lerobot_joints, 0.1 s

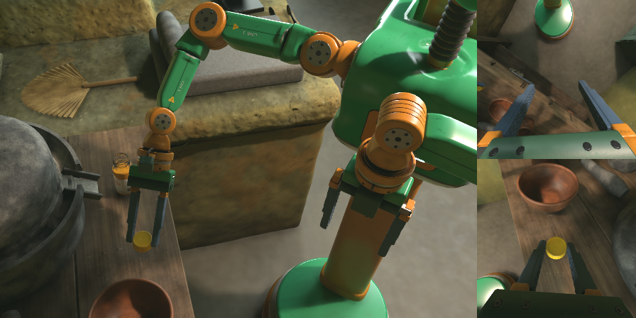R joints 39 90 -77 92 -39 15 -64, 398 -363 47, 65 24 -72, 33 -94 -1, 38. L joints 114 6 -83 81 -67 103 -101, 330 -5 267, 0 0 -100, 0 100 0, 80. Torso joints 773. Camera 779 18 881, -59 -29 -75, -50 87 5
{"right_j1.pos": 38.7, "right_j2.pos": 90.0, "right_j3.pos": -76.8, "right_j4.pos": 92.2, "right_j5.pos": -38.6, "right_j6.pos": 14.8, "right_j7.pos": -64.2, "right_grip.pos": 47, "left_j1.pos": 114.0, "left_j2.pos": 6.3, "left_j3.pos": -82.7, "left_j4.pos": 81.0, "left_j5.pos": -67.4, "left_j6.pos": 102.8, "left_j7.pos": -101.1, "left_grip.pos": 100, "t1.pos": 773.0}

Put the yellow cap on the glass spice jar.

{"right_j1.pos": 38.9, "right_j2.pos": 90.3, "right_j3.pos": -76.5, "right_j4.pos": 92.4, "right_j5.pos": -39.4, "right_j6.pos": 15.2, "right_j7.pos": -63.2, "right_grip.pos": 36, "left_j1.pos": 114.0, "left_j2.pos": 6.3, "left_j3.pos": -82.7, "left_j4.pos": 80.9, "left_j5.pos": -67.5, "left_j6.pos": 102.8, "left_j7.pos": -101.1, "left_grip.pos": 100, "t1.pos": 773.0}
